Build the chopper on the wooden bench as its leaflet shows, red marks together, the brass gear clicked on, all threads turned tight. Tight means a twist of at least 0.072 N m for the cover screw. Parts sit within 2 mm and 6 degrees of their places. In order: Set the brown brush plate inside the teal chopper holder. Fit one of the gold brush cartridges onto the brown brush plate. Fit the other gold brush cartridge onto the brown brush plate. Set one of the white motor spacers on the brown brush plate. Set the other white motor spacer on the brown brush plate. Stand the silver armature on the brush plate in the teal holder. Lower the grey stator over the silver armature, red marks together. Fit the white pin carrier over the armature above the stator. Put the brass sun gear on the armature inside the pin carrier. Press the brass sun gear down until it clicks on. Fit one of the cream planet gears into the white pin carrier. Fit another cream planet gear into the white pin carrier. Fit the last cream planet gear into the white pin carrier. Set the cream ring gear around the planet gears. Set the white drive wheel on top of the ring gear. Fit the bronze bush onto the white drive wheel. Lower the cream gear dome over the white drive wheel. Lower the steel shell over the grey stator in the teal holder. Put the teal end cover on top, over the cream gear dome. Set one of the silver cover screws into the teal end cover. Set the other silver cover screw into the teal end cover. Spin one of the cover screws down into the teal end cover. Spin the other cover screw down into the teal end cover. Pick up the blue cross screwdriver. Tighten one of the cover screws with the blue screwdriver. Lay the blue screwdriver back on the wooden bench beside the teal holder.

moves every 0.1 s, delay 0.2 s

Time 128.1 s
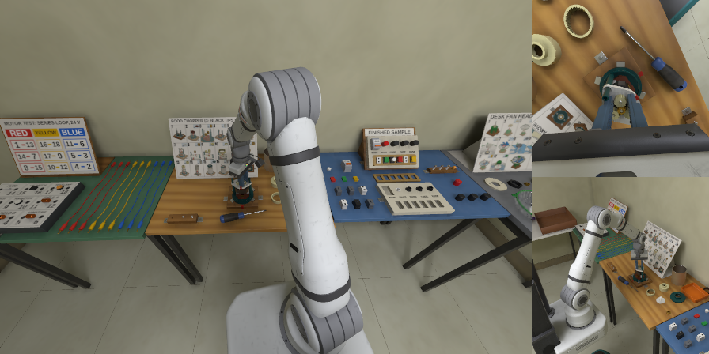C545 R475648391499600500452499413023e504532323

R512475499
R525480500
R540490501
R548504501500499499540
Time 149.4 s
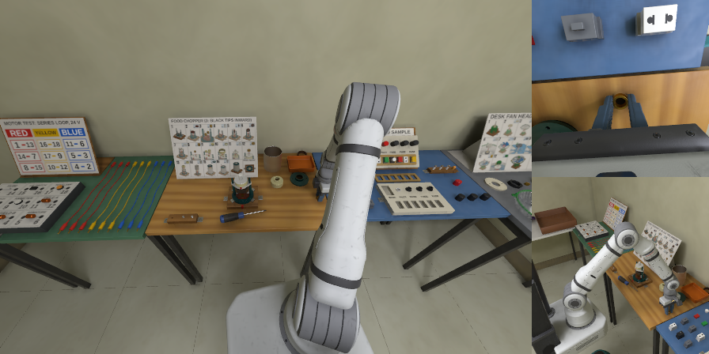C545 R561676391500600501502501400022e546542338

R481476500
R469473500
R459473500499500500500
R455474500
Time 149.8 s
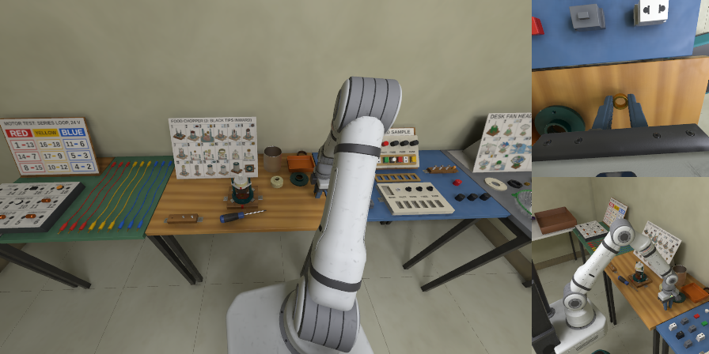C545 R554667391500600501502501400022e540536333

R453475500
R453475499
R453475499
R453476500
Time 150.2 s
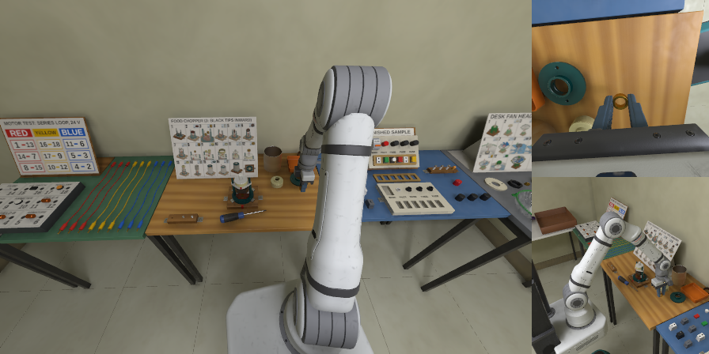C545 R534656392500600500502500400022e530531327

R453476501
R453476500
R454475500
R454475500
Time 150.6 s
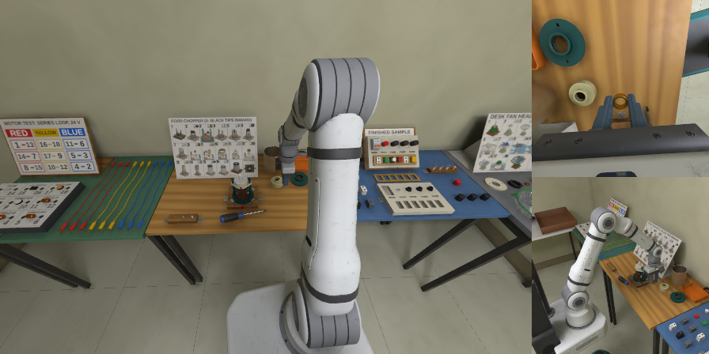C545 R514646392500600500502500400022e521527321

R453475501
R452478500
R451484500
R451490500
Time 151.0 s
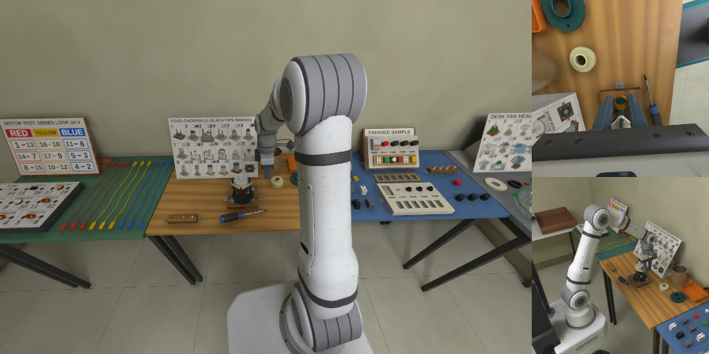C545 R494636392500600500502500400022e514526317

R456496501
R464501501
R476505500
R486506499
